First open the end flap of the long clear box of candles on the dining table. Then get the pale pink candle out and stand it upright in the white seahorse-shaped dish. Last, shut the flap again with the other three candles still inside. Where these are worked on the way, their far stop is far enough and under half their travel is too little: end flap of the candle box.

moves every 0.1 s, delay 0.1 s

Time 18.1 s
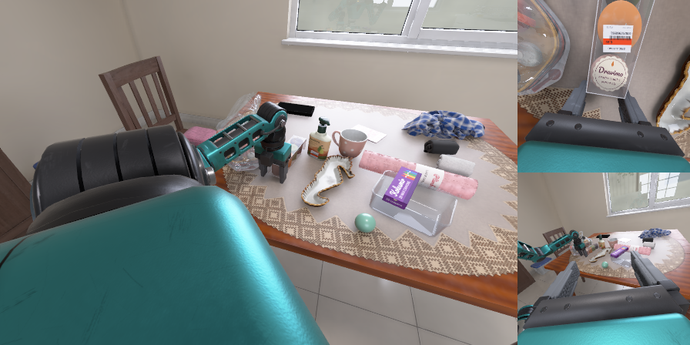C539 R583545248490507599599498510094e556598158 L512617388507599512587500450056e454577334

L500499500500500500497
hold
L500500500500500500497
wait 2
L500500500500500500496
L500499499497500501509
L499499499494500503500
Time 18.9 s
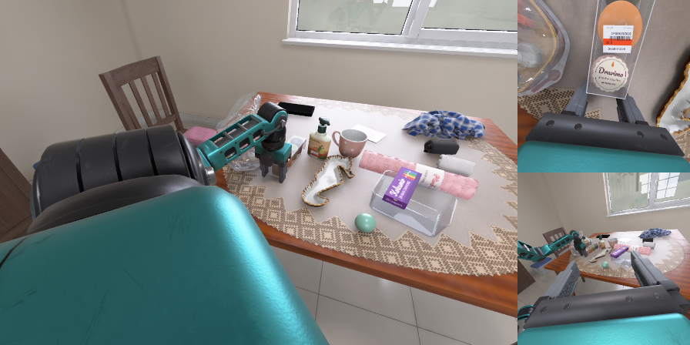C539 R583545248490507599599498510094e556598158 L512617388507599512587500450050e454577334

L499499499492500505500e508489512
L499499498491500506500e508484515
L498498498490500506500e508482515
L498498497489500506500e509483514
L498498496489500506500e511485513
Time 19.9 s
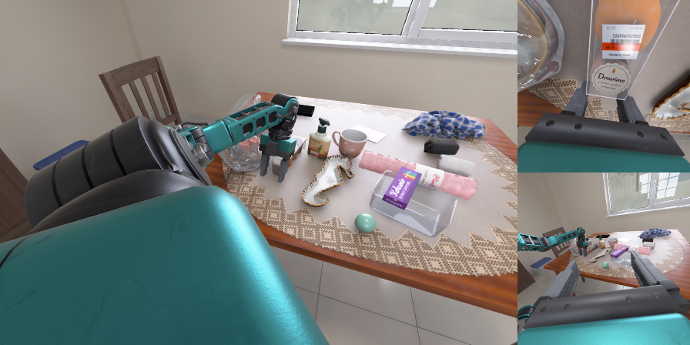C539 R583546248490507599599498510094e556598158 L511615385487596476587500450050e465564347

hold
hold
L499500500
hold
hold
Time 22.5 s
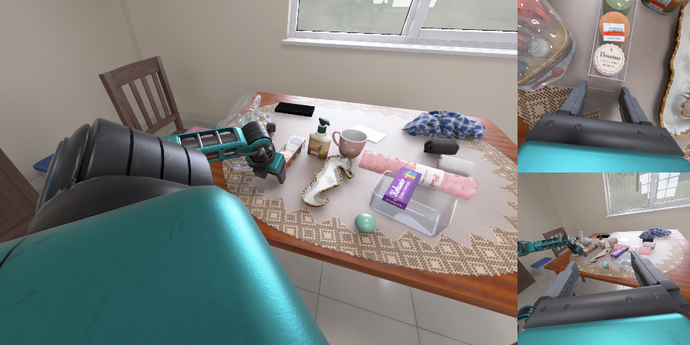C539 R583545248490507599599498510094e556598158 L512615387526586545587500451058e432563330

L502501502510500495500
L501501500506500497500
L500500500
hold
hold
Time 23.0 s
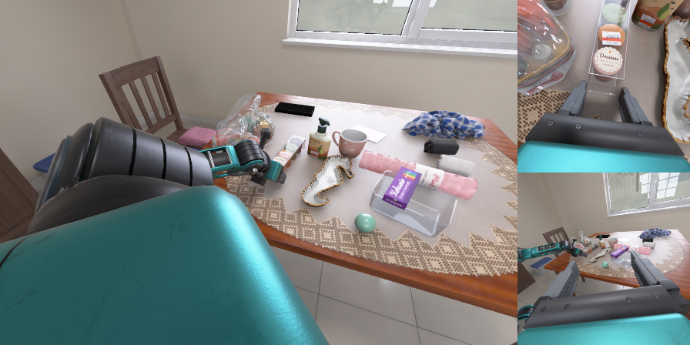C539 R583545248490507599599498510094e556598158 L512615388533575558587500451058e429569322

L500500500500500500497
L500500500500500500496
hold
L500500500500500500497
hold
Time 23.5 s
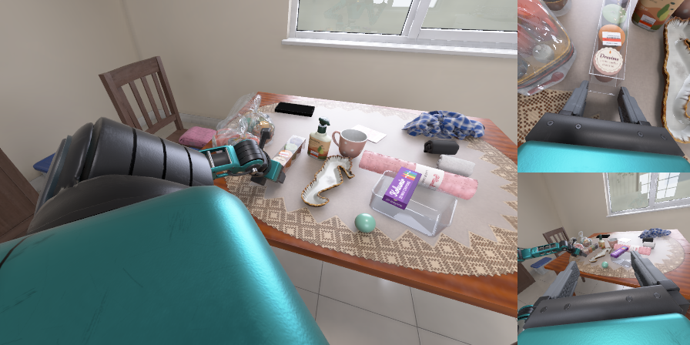C539 R583546248490507599599498510094e556598158 L512615388533575558587500451051e429569322

L500500500500500500497
hold
hold
hold
L500500499497500502500
L499499498493500504500
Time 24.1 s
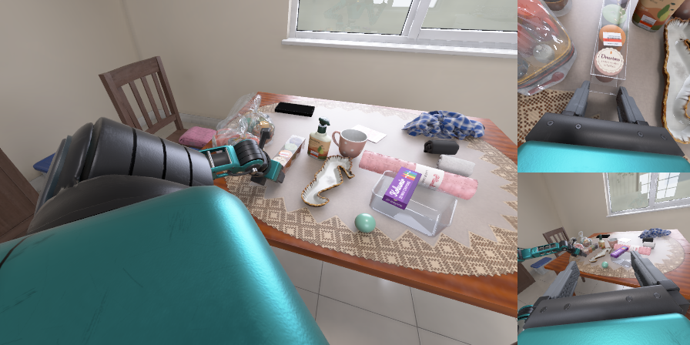C539 R583546248490507599599498510094e556598158 L512615388533574558587500451050e429569322

L498499497489501506500
L498498496486501508500
L498498496486500509500
L498497496486500508500
L498497496485500508500
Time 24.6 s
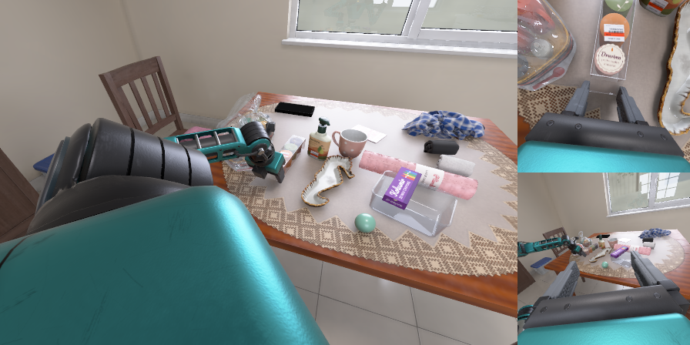C539 R583546248490507599599498510094e556598158 L511614386523588541587500451050e432562331

L498497496485500509500
L498496496486500509500
L498496497486500508500e516474520
L499496497485501508500e519469521
L499496497485501508500e521469519
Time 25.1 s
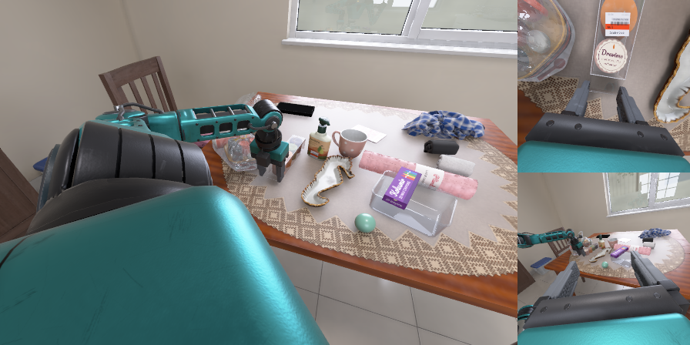C539 R583545248490507599599498510094e556598158 L510612384508598515587500451050e440551342

L498496499488500507500e519482513
L497496500491499506500e514501506
L499496499491500505500e514515503
L500497499491500505500
L501497499493500504500
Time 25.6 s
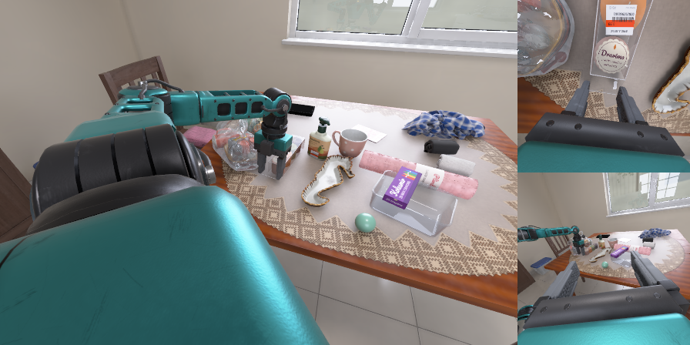C539 R583545248490507599599498510094e556598158 L509609383496600492587500451050e450545348

L501498499496500503500
hold
hold
hold
L500499500500501500508
hold
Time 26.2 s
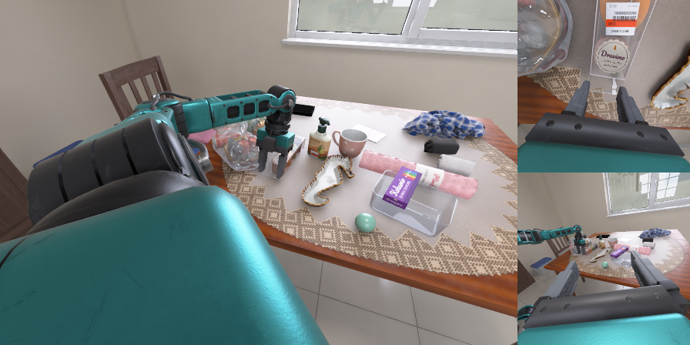C539 R583545248490507599599498510094e556598158 L509609383491598485587500451050e454550349

L500500500
hold
L499501499502499499500
L497501498507499496500
L497501496510500494500e480447502
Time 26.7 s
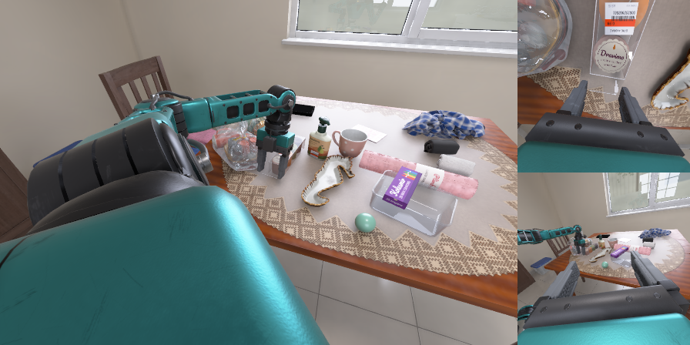C539 R583545248490507599599498510094e556598158 L509609383492599486587500451058e453549349

L499501494509500494500e493422504
L500501493508500495500e506428502
L499501495508499495500e508448498
L497501496509499494500
L496501495513499493500
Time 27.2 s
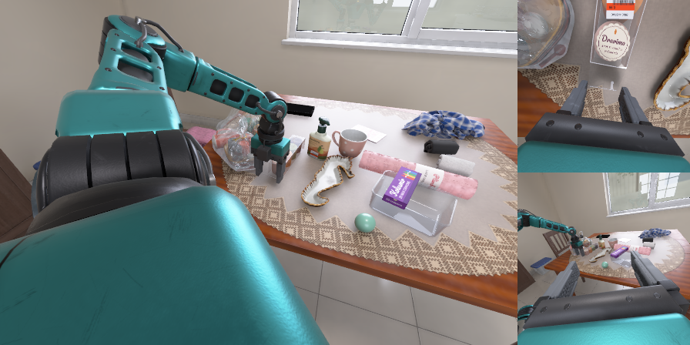C539 R583545248490507599599498510094e556598158 L508610380502600504587500451058e450518349

L496502494516499492492
L497504496516500491500
L499506499515500491485
L501508500515500491500
L502508502515500491490
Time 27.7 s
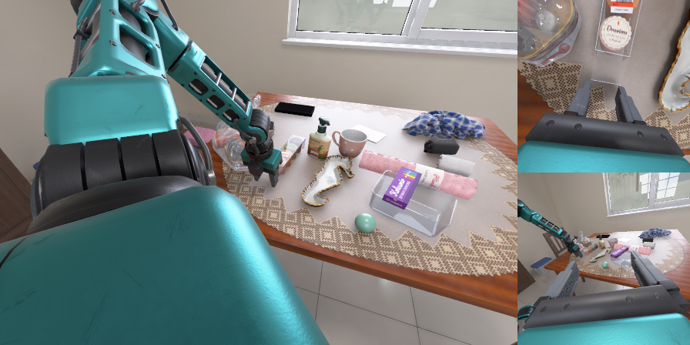C539 R583545248490507599599498510094e556598158 L506612378516594531588501452041e451505346

L503506503514500492500
L503502503512500494500
L503495503
L502488504502500499500
L502480504
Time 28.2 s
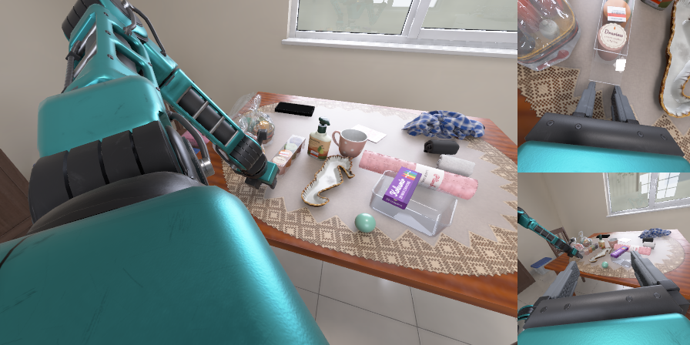C539 R583545248490507599599498510094e556598158 L508613379527582550588500452031e445512346

L503476505
L505477509
L506479512500500500505
L506479512e506481495
L505478510500500500520e508479494
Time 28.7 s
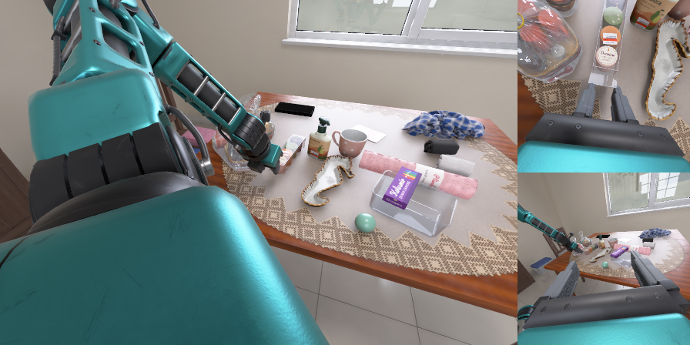C539 R583545248490507599599498510094e556598158 L509603382527582550588500452031e446503343

L504476508e508478492
L507479513500500500522e511481495
L515488528e520493505
L522500540500500500505e526507514
L524510543e526518518
